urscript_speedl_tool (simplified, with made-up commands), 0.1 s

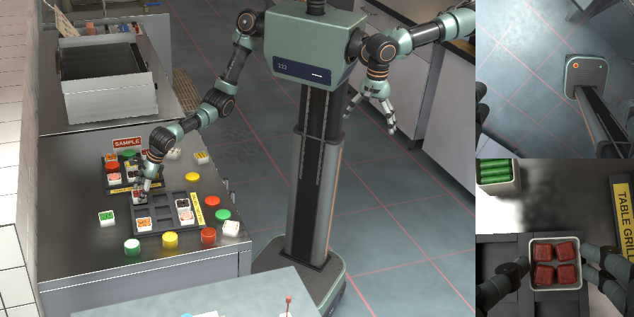R -336 1168 1557, -40 91 -10, -25 0 97, 47, tips 0 -32 146, 12 32 147, -12 32 146. L 413 784 1420, 0 100 0, -84 0 53, 126, tips 0 75 145, 12 -74 147, -12 -74 147. Base. Camera 1226, 1 55 84, 100 -2 0

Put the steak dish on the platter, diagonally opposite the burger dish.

right: speedl(in_tool([-0.018, -0.001, 0.034, 0.00, 0.00, 0.00]), a=5)
right: rq_move(191)
right: set_thumb([0.000, 0.000, 0.000])
right: set_index([0.000, 0.000, 0.000])
right: set_middle([0.000, 0.000, 0.000])
left: speedl(in_tool([0.000, 0.000, 0.000, 0.00, 0.00, 0.00]), a=5)
left: rq_move(0)
left: set_thumb([0.000, 0.000, 0.000])
left: set_index([0.000, 0.000, 0.000])
left: set_middle([0.000, 0.000, 0.000])
set_base([0.000, 0.000, 0.00])
